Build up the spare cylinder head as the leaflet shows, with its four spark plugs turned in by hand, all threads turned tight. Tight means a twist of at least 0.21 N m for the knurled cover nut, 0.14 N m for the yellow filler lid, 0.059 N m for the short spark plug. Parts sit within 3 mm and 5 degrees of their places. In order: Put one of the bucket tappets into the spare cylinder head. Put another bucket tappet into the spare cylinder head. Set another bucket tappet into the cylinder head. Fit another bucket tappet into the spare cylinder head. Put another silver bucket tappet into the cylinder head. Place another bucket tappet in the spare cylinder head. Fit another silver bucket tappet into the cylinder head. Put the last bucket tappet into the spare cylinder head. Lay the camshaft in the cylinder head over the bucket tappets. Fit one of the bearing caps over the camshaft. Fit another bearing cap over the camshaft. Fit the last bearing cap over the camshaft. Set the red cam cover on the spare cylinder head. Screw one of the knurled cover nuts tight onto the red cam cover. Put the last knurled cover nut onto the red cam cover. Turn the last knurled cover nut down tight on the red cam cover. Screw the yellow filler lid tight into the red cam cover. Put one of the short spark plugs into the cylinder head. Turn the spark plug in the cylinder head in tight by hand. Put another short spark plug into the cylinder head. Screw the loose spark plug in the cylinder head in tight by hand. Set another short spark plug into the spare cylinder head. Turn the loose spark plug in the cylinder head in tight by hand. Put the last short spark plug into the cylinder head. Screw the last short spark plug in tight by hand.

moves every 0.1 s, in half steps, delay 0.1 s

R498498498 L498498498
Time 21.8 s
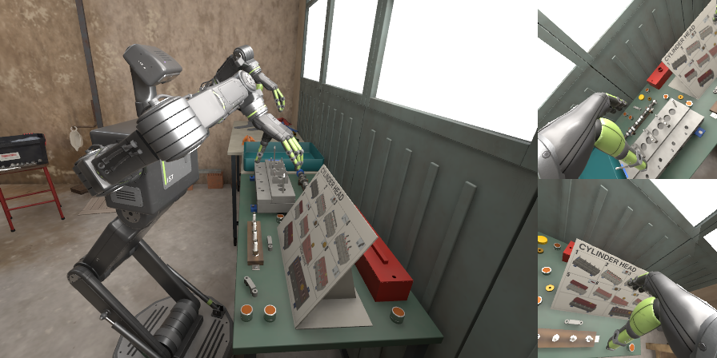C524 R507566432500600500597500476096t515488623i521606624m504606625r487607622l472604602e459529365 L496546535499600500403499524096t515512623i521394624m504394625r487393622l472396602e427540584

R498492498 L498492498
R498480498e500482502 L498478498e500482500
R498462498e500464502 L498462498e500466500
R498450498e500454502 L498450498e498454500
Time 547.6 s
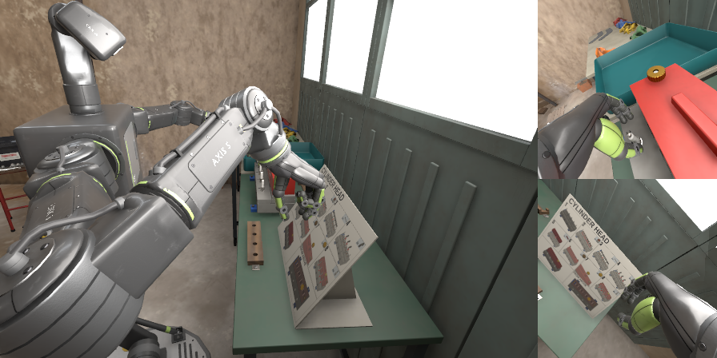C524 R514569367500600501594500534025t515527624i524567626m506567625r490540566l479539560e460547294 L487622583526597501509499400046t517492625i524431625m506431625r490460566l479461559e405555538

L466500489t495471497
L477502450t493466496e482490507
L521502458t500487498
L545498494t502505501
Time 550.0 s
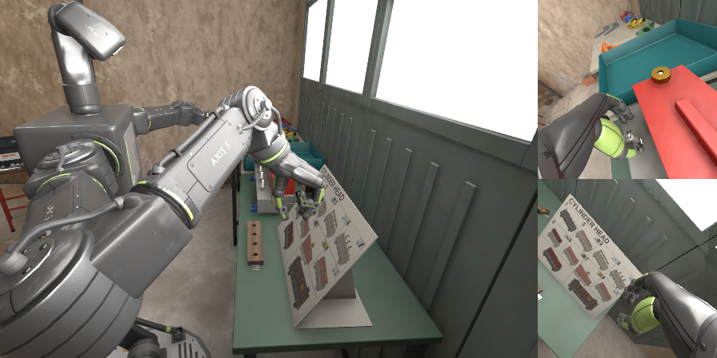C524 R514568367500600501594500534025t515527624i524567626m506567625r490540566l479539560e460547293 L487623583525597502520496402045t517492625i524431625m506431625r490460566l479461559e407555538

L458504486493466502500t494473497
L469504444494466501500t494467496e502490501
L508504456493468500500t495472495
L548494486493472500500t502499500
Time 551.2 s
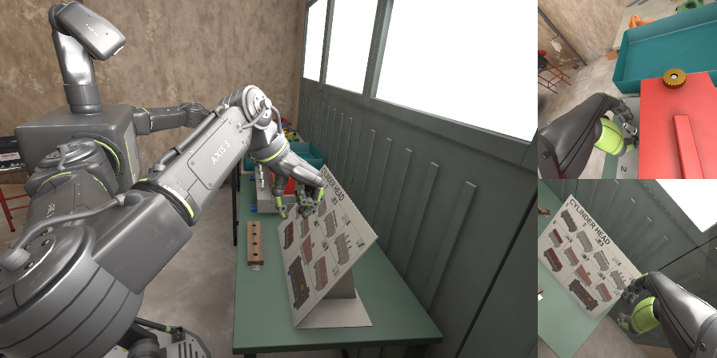C524 R514568368500600500594500535025t515527624i524567626m506567625r490540566l479539560e460547294 L488623577526597502553488416030t515476625i524431625m506431625r490460566l479461559e417555533

Lt500494500i500504500m500505500
Lt500495500i499506500m500506500
Lt500495500i500506500m500506500
Lt500495500i500505500m500505500
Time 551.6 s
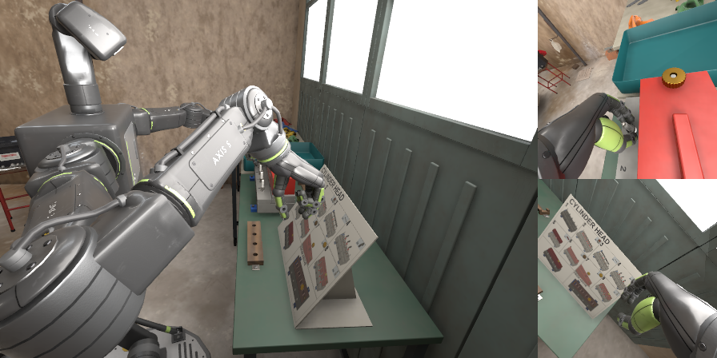C524 R514568368500600500594500535025t515527624i524567626m506567625r490540566l479539560e460547294 L488623577525597502553488416017t515469625i524437626m506437626r490460566l479461559e417556533

L497496500503508500500t500500499i500506500m500506500
L497498500507522500500i500506500m500506500
L497498500510532500500t500498499i500503499m500501499
L498496499510534500500t501486497i499504498m500503498r500499499l500500499
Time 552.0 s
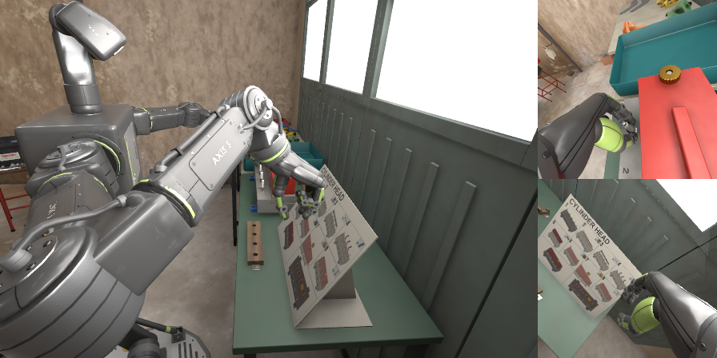C524 R514568367500600500594500535025t515527624i524567626m506567625r490540566l479539560e460547294 L488623577525597503546490412012t515469625i524442626m506442626r490460566l479461559e415555534

L498496499509536502500t502476493i498507497m500506496r500500497l500500497
L497496500509536502500i498508497m500507496
L498496503510534500500m500508496r500500497
L498496503510536500500t500478492i498510496m499510496r500500497l501499498e472494511
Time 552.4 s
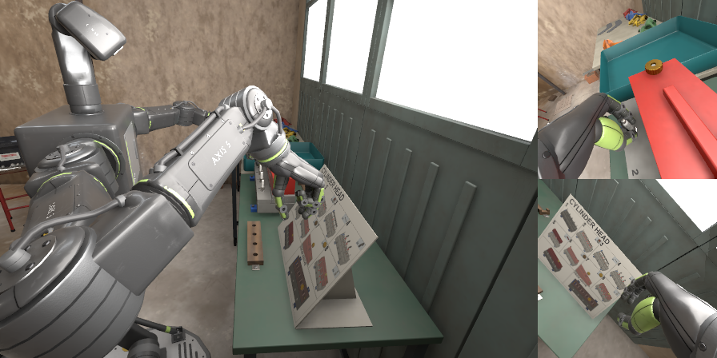C524 R514568367500600500594500535025t515527624i524567626m506567625r490540566l479539560e460547294 L488623576525597502518498402008t517466625i524443626m506442625r491460564l479461557e408555537

L498496503508530499500t499476490i497511495m499510495l501499498
L498496503506520499500t499474489m499511495r500500497l501499498
L498496503503514500500t498475489m500510495r500500497l500500498
L498496503503512500500l500500498
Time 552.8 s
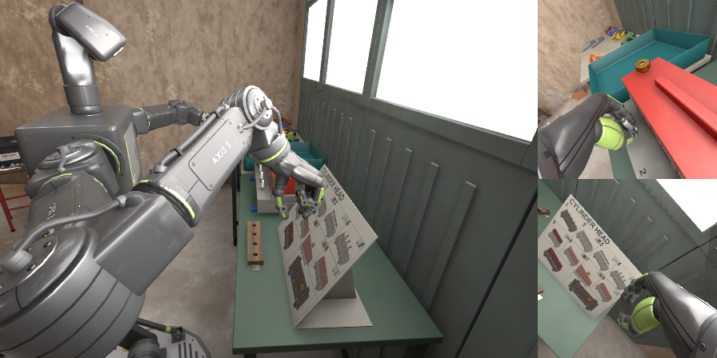C524 R514568367500600500594500535025t515527624i524567626m506567625r490540566l479539560e460547294 L488623576525597502498503400007t519465624i523443625m505443625r491460561l479460555e403554539

L498496503504512498500r499499497l500500498
L498494503506512499500t496475490l500499498
L498494503504510501500
L498494503503510500500
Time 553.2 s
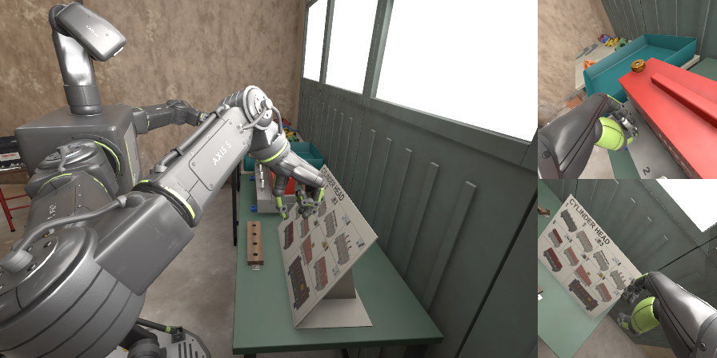C524 R514568368500600500594500535025t515527624i524567626m506567625r490540566l479539560e460547294 L488623576525597503489505401007t519465624i523443625m506444625r490459557l479459552e400554540

L498498499498496499500t494475490r500499499l500499499
L498498499498492499500
hold
L497498500
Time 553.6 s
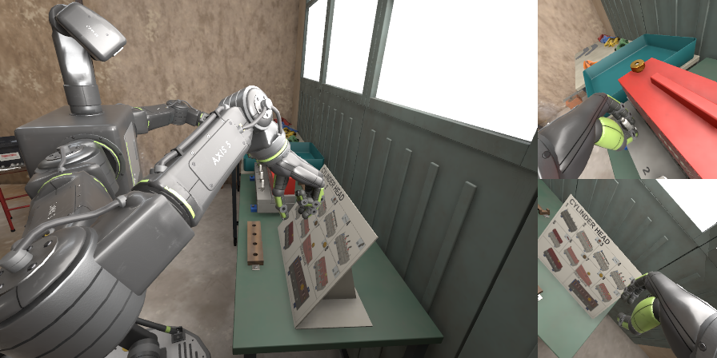C524 R514568368500600500594500535025t515527624i524567626m506567625r490540566l479539560e460547294 L488623576525597503490505401007t519465624i523443625m506443625r490459556l478458551e400554540

Lt493476489r500498499
Lt495486495i499507498m500505498r500499500
Lt500499500i500501500m500501500r500501500
Lt500502500i500498500m500498500r500501500
Lt500504500i500496500m500496500r500501500
Lt498508500i500491500m500490500r500501502l500501501
Lt497518499i500482500m500481500r500502503l500502504
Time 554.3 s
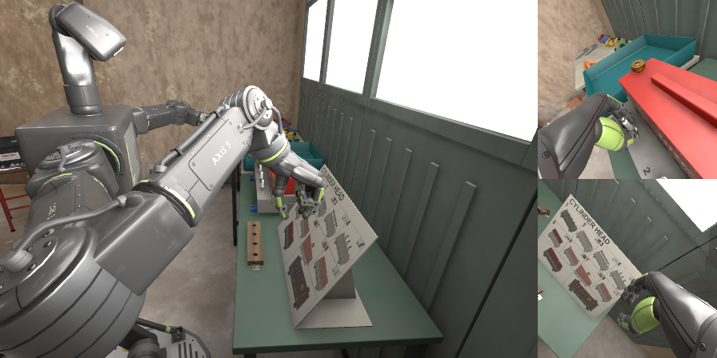C524 R514568368500600500594500535025t515527624i524567626m506567625r490540566l479539560e460547294 L488623576525597503490505401012t520468625i523440625m506441625r490459556l478458551e400554540

Lt496515499i500485500m500485500r500501506l500501503
Lt497509500i500491500l501501505
Lt498502500r500500503
Lr500500502l500500503
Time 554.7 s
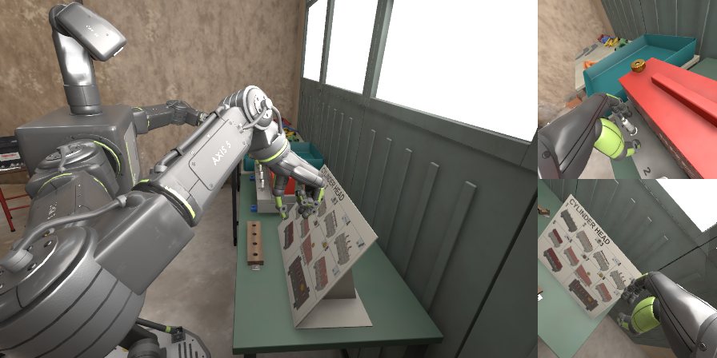C524 R514568368500600500594500535025t515527624i524567626m506567625r490540566l479539560e460547294 L488623577525597503490505401045t516484624i523424625m506424625r490460562l478460556e400554540

Lt500499500r500500502l500500502
Li501500500m501500500r500500502l500500502
L498484499r500500502
L498460499r500500502
L491434498l500501501
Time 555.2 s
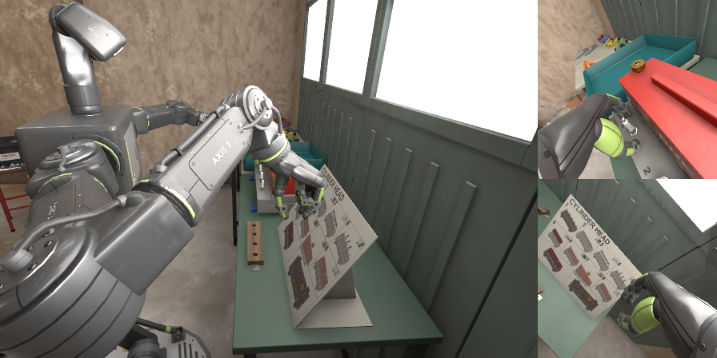C524 R514568368500600500594500535025t515527624i524567626m506567625r490540566l479539560e460547294 L488622576525597503490505401044t515483624i524424626m506424625r490460565l478460559e400554540

L475414496
L458410496
L442414497e438472509
L434422495
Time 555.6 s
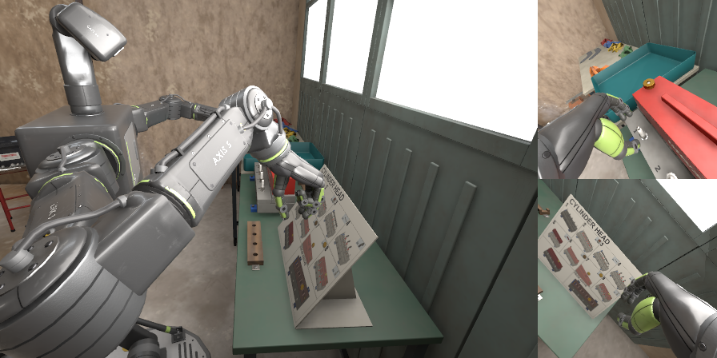C524 R514568368500600500594500535025t515527624i524567626m506567625r490540566l479539560e460547294 L483606576526597503490506401044t515483624i524424626m507424625r490460566l478461560e392549542

L430424493
L433432492
L444444495
L462462497
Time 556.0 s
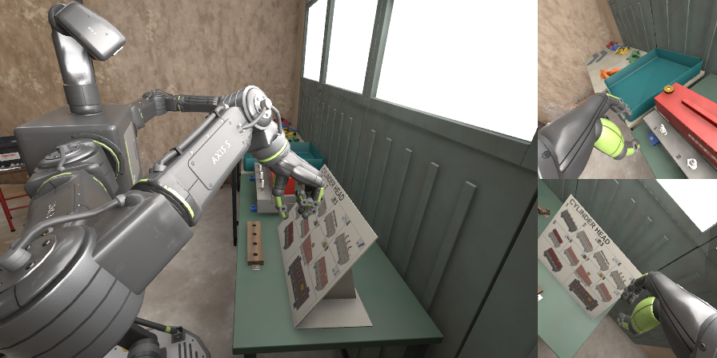C524 R514568368500600500594500535025t515527624i524567626m506567625r490540566l479539560e460547294 L469590575526597503490506401044t515483624i524424626m507424625r490460566l478461560e377546542

L484482498
hold
hold
hold
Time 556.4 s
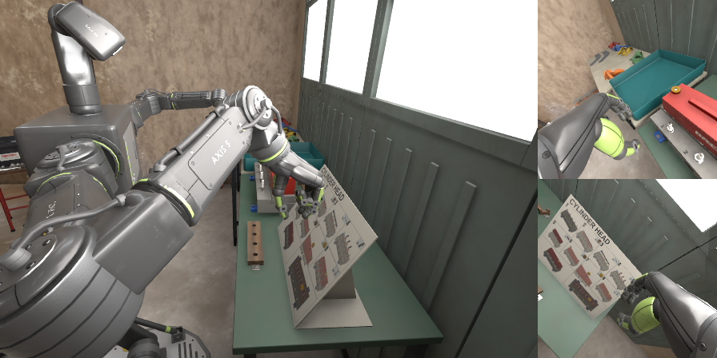C524 R514568368500600500594500535025t515527624i524567626m506567625r490540566l479539560e460547294 L464585574526597502490505401044t515483624i524424626m507424625r490460566l478461560e372546542

L497496498
hold
L498496496
hold
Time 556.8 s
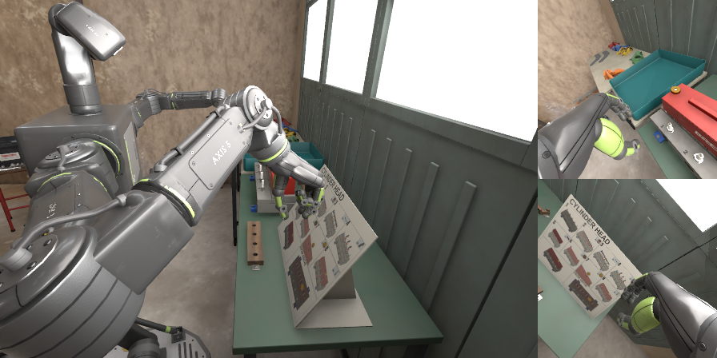C524 R514568368500600500594500535025t515527624i524567626m506567625r490540566l479539560e460547294 L464585574526597502489505401044t515483624i524424626m507424625r490460566l478461560e372546542

hold
hold
hold
hold
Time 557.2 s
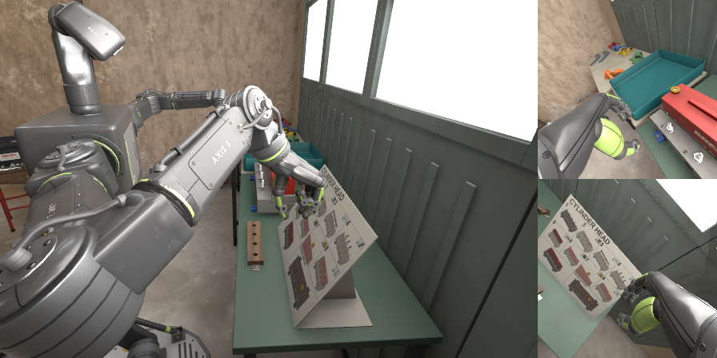C524 R514568368500600500594500535025t515527624i524567626m506567625r490540566l479539560e460547294 L464585574525597502489505401044t515483624i524424626m507424625r490460566l478461560e372546542

hold
hold
hold
hold
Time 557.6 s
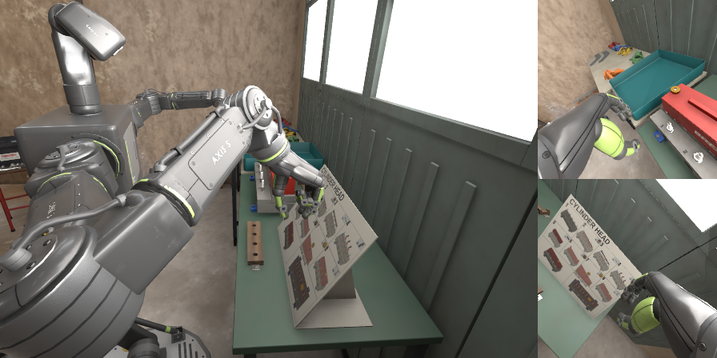C524 R514568368500600500594500535025t515527624i524567626m506567625r490540566l479539560e460547294 L464585574525597502489505401044t515483624i524424626m507424625r490460566l478461560e372546542

done
